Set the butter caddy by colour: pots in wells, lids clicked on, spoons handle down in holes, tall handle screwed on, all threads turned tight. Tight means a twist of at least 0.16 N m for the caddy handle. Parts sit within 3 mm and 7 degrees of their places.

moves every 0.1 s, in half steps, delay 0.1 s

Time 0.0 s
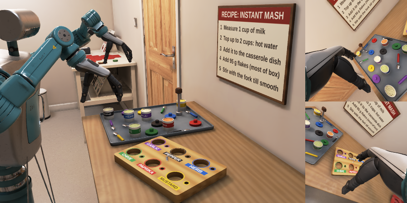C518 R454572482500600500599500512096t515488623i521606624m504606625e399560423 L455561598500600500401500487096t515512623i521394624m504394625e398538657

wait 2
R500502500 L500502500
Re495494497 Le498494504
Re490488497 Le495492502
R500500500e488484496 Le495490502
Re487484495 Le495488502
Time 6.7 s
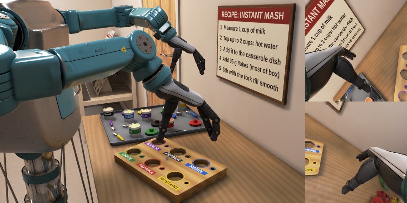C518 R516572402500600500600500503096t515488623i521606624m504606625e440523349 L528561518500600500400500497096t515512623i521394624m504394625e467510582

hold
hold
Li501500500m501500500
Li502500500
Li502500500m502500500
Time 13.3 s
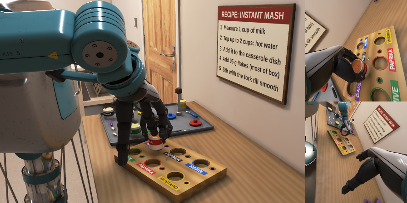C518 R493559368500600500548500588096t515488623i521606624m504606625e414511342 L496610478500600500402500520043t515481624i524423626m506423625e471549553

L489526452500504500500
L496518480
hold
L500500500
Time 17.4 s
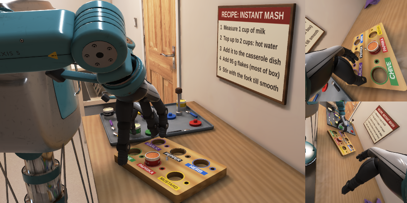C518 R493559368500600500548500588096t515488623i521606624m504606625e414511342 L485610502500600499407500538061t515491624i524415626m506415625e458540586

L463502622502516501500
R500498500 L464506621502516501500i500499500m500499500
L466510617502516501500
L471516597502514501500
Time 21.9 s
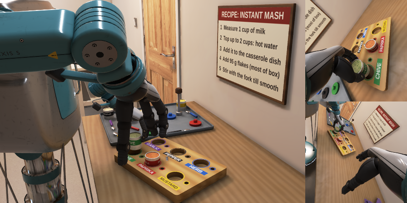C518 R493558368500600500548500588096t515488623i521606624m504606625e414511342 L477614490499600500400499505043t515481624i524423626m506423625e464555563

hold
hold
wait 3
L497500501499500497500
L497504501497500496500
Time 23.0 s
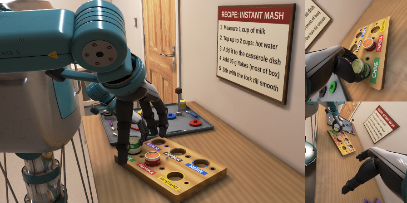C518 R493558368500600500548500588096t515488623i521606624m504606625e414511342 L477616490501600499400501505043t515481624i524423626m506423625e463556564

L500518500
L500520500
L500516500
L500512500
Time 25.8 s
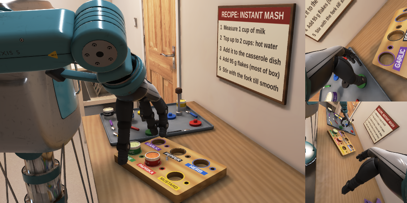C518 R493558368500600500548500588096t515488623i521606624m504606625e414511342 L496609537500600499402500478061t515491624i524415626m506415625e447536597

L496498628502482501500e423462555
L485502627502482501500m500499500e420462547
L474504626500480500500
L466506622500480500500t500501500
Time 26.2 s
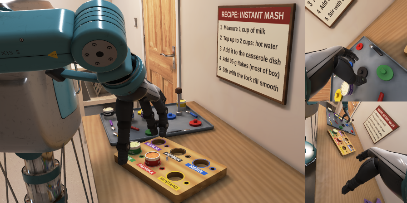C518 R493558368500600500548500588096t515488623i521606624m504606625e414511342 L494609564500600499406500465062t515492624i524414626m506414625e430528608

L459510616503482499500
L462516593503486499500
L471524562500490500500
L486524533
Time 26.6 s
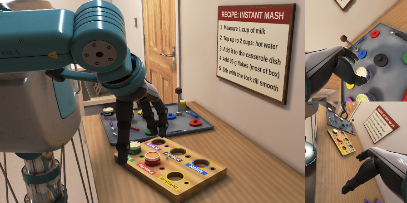C518 R493558368500600500548500588096t515488623i521606624m504606625e414511342 L486613584501600500410500455063t515492624i524414626m506414625e417523612

L494512512500498500500
L499502502
hold
hold
hold
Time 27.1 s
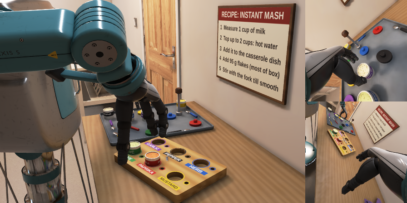C518 R493558368500600500548500588096t515488623i521606624m504606625e414511342 L486614586501600500411500455063t515492624i524414626m506414625e417523612

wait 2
L499524497
L500544496501498503500t500497500i500501500m500503500
L499546497i500499500m500501500
L500534500500500500500t501491500i500503500m500504500
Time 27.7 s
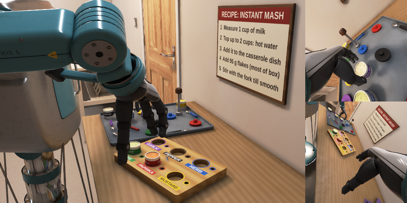C518 R493558368500600500548500588096t515488623i521606624m504606625e414511342 L486620585499600500411500454061t515491624i524415626m506415625e421527611

L500518500t501500500i500498500m500501500
L500506500t500494499i500503499m500504499
Lt500503500i500501500m500499500
Lt500499500i500501500m500502500
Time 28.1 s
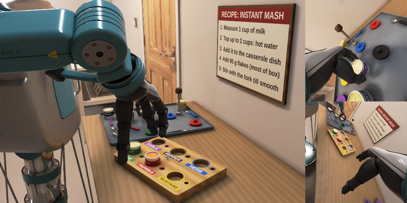C518 R493558368500600500548500588096t515488623i521606624m504606625e414511342 L486623585500600500411500454053t515486624i524417625m506418625e421528611

Lt500496500i500505500m500504500
Lt500496500i500510500m500510500
Lt500496500i500510500m500505500
Lt500501500i500505500m501500500
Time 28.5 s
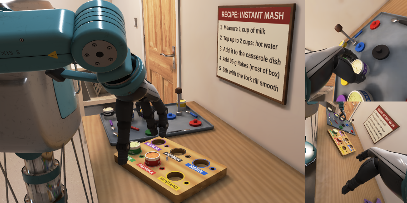C518 R493558368500600500548500588096t515488623i521606624m504606625e414511342 L486623585500600500411500454046t515485624i524424626m506424625e421528611

Lt500496500i500501500m500501500
Lt500488499i499504499m500505499
Lt501480496i499508498m499509497
Lt501480496i499509498m500509497
Lt502479496i499511498m500511497
hold
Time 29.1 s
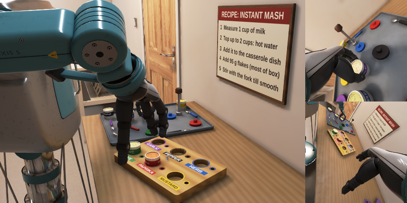C518 R493558368500600500548500588096t515488623i521606624m504606625e414511342 L486623585500600500411500454043t515483624i524425625m506424625e421528611

hold
L502472487
L505446471500502500500
L513444439500506500500
L519458409500508500500e544508489
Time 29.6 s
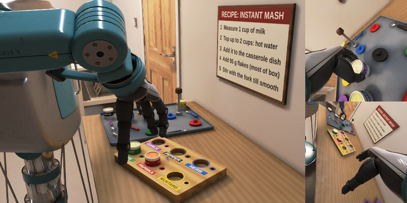C518 R493558368500600500548500588096t515488623i521606624m504606625e414511342 L486616581500600500411500455043t515483624i524425625m506425625e421526611

L524472391500508500500
L525478387500506500500
L522486386500506500500
L522490386500508500500e586536449
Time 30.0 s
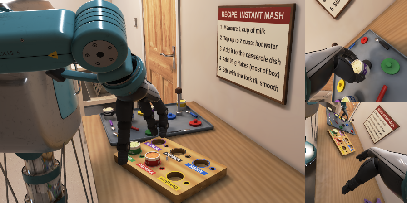C518 R493558368500600500548500588096t515488623i521606624m504606625e414511342 L491610555500600500408500460043t515483624i524425625m506425625e436533605

L523494384500508500500
L525496385500508500500
L522500386499508502500
L521500387500508500500e571532417
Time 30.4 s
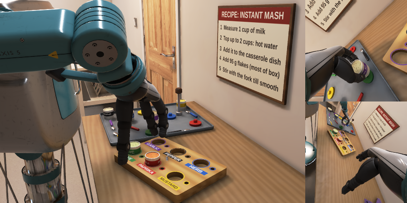C518 R493558368500600500548500588096t515488623i521606624m504606625e414511342 L495610534500600500406500465043t516483624i524425625m506425625e453541590

L522504390500506500500e565528412
L522510399500506500500e551526416
L514520428e532524438
L506526461498504499500e514518462
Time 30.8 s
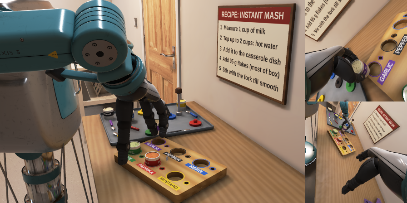C518 R493559367500600500548500588096t515488623i521606624m504606625e414511342 L499611511499600501405499469043t516483624i524425625m506425625e464547573

L503518486
L500506496
hold
hold
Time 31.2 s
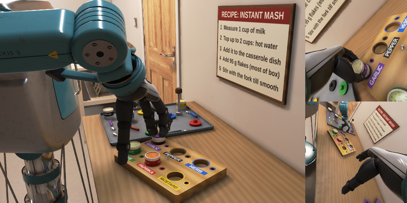C518 R493558368500600500548500588096t515488623i521606624m504606625e414511342 L500615508500600500404500471043t516483624i524425625m506425625e465548571

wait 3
L500502500
L500504500
L500506500
L500508500
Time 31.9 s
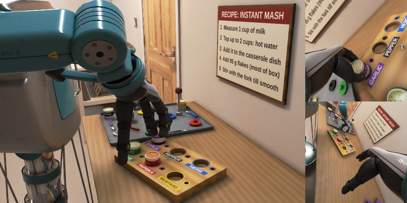C518 R493558368500600500548500588096t515488623i521606624m504606625e414511342 L500615508500600500404500471043t516483624i524425625m506425625e464548571

L500512500
L500514500
L500518500
L499520502
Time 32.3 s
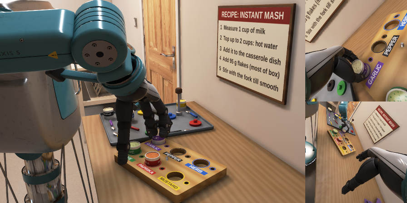C518 R493558368500600500548500588096t515488623i521606624m504606625e414511342 L500618508500600500404500471043t516483624i524425625m506425625e464550570

L500518500
L500512500
L500506500
hold
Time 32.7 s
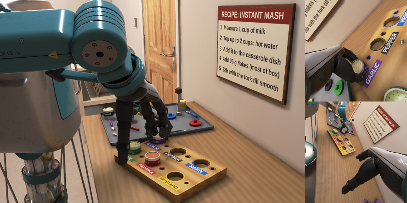C518 R493558368500600500548500588096t515488623i521606624m504606625e414511342 L500621508500600500404500471043t516483624i524425625m506425625e463551570

hold
L500502500t500489498i499505499m500505499
Lt500501500i500501500m500501500
Li500499500m500499500
Lt500501500i500498500m500498500
Lt500501500i500498500m500498500
Lt500502500i500497500m500497500
Lt500507500i500493500m500493500
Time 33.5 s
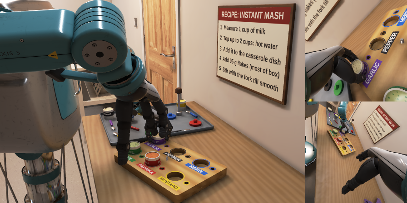C518 R493558368500600500548500588096t515488623i521606624m504606625e414511342 L500622508500600500404500471049t515486624i524422625m507422625e463551570

Lt500505500m500494500
hold
hold
L501484507
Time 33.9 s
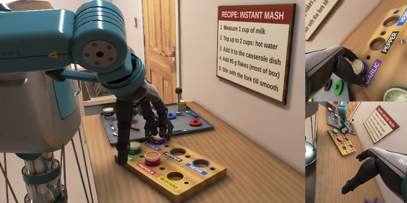C518 R493558368500600500548500588096t515488623i521606624m504606625e414511342 L500622508500600500404500471060t515490624i524416625m507416625e463551570

L503454521
L506442555500502500500e490454555
L509456594502506501500e468444585
L504474621502508501500t500501500i500499500m500499500e444444602
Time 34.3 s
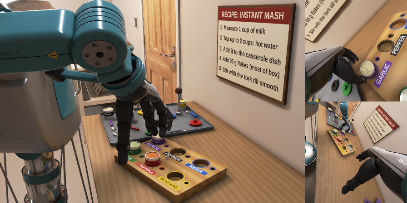C518 R493558367500600500548500588096t515488623i521606624m504606625e414511342 L501612519500600500404500472060t515491624i524416625m507416625e460543581

L492484631500508500500e424448603
L480488629500506500500e409452595
L467490627500506500500e400452584
L454494622500506500500t500501500i500499500m500499500e391450573
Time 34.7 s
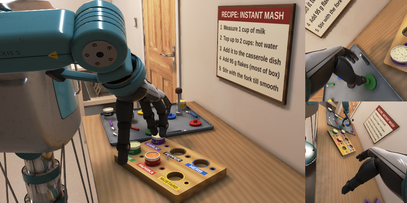C518 R493559368500600500548500588096t515488623i521606624m504606625e414511342 L498609547500600500403500478061t515491624i524415625m507415625e442533602

L441498618500508500500
L427500609500508500500
L416504601500506500500
L408506590500506500500
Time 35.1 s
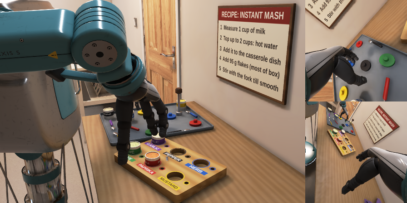C518 R493558368500600500548500588096t515488623i521606624m504606625e414511342 L483609571500600500401500483063t515492624i524414625m507414625e417522612

L401508580500506500500
L415516562500506500500
L442526540
L469526522
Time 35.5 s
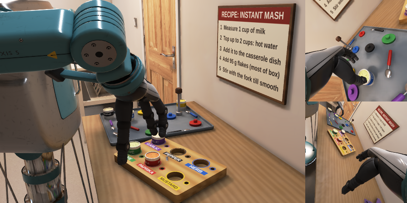C518 R493558368500600500548500588096t515488623i521606624m504606625e414511342 L466613584501600500401501487063t515492624i524414625m507414625e400514614

L487514509
hold
hold
hold
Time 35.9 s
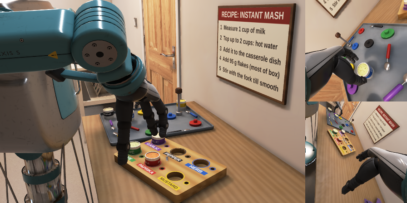C518 R493558368500600500548500588096t515488623i521606624m504606625e414511342 L464614585500600500401501487063t515492624i524414625m507414625e400514614

hold
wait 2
L502522496499502502500
L504544497t500498500i500502500m500502500
L503546499t500495500
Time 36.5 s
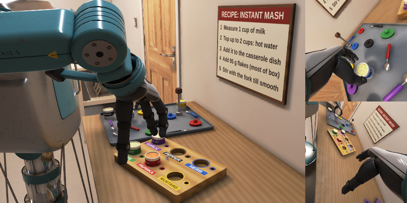C518 R493558367500600500548500588096t515488623i521606624m504606625e414511342 L465617585500600500401500488063t515492624i524414625m507414625e403517614

L500534500t500498500
L498518499t500494500i500503500m500503500
Lt500501500i500501500m500501500
hold
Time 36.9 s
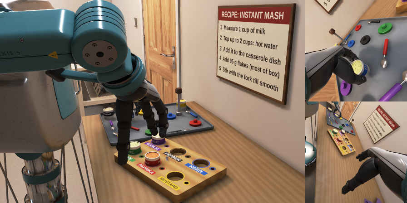C518 R493558368500600500548500588096t515488623i521606624m504606625e414511342 L465623585500600500401500488055t515487625i524417625m507417625e407519614

Lt500498500i500503500m500503500
Lt500492500i500509500m500508500
Lt500498500i500501500m500501500
L500500500500502500500t500492499i499504499m500504499
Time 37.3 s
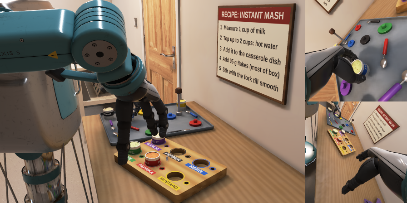C518 R493558368500600500548500588096t515488623i521606624m504606625e414511342 L465623585500600500401500488047t515484625i524422625m507422625e407519614

Lt501485498i499507499m500506499
Lt501480496i499510499m500510498
hold
Lt501481496i499511499m500510498
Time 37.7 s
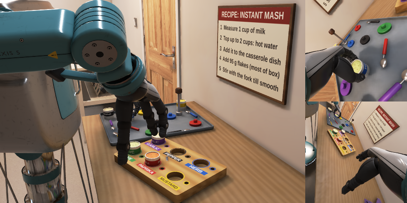C518 R493558368500600500548500588096t515488623i521606624m504606625e414511342 L465623585500600500401500488043t516481624i524423625m507423625e406519614

hold
Li499511498
hold
L504496497
L515474488
L535452475500504500500
L562450453500506500500
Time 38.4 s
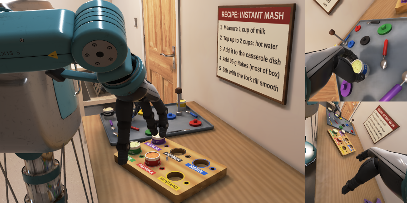C518 R493558368500600500548500588096t515488623i521606624m504606625e414511342 L467620583500600500401500489043t515482624i524424625m507424625e406518614

L583464432500508500500
L594476420500508500500
L594482415500508500500e599534481
L590486411500510500500e608528472
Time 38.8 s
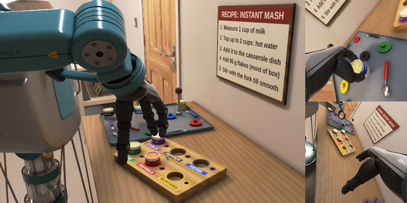C518 R493558368500600500548500588096t515488623i521606624m504606625e414511342 L486613566499600500400499495042t515481624i524424625m507424625e421524611

L587486407501510498500
L580490404500508500500
L577492400500508500500
L575492397501510498500e597520437
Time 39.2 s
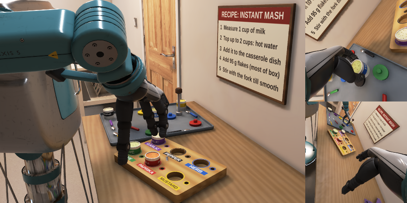C518 R493558368500600500548500588096t515488623i521606624m504606625e414511342 L502611548499600500400499501042t515482624i524424625m507424625e443530602

L571494395501510498500e591516430
L566496392498508499500e586512423
L560496389498508499500
L555496387501508498500
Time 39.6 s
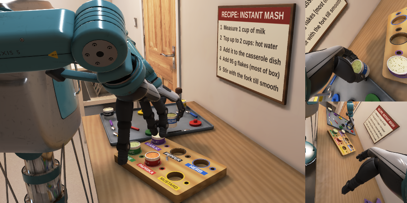C518 R493559368500600500548500588096t515488623i521606624m504606625e414511342 L517610522499600500400499508042t515481624i524424625m507424625e462533585

L550498384501510498500
L544500381498510499500e555512400
L542500380498508499500e546508396
L538500380498508499500e537510391
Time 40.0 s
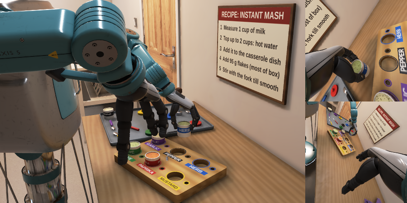C518 R493558368500600500548500588096t515488623i521606624m504606625e414511342 L527610497499600500401499515042t515481624i524424625m507424625e473536563

L532502379501508498500e527512388
L525506380501508498500e517514386
L521510387498508499500e507512389
L515518418498506499500
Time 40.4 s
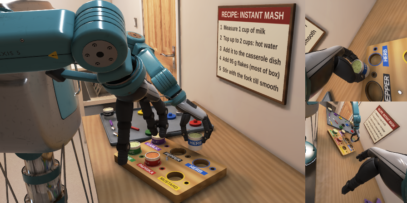C518 R493559368500600500548500588096t515488623i521606624m504606625e414511342 L532611474499600500402499520042t515482624i524424625m507424625e477539539

L506524452499504497500
L504518479
hold
hold
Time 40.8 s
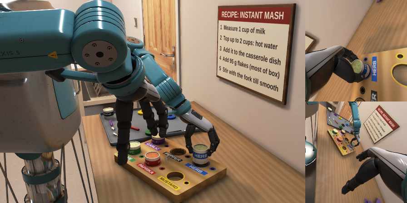C518 R493558368500600500548500588096t515488623i521606624m504606625e414511342 L534615465500600500403500522042t515481624i524424625m507424625e476541531

hold
hold
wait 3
L501502503
L503504504
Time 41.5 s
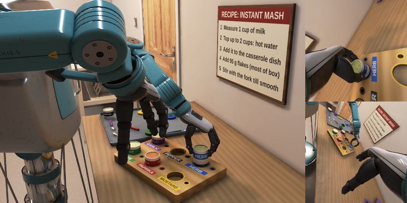C518 R493558368500600500548500588096t515488623i521606624m504606625e414511342 L534615465500600500403500522042t515482624i524424625m507424625e476541531

L501506503
L500508500e495512497
L500512500e493518496
L500514500e491518495
